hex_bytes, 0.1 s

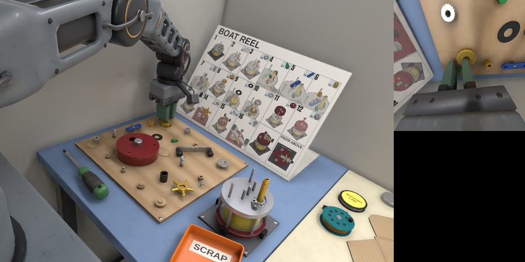R -24 433 774, 0 100 0, -61 0 -79, 15. Base. Camera 455, 8 52 85, 99 -15 0

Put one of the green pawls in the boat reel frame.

8008007CD800800800A93800800800
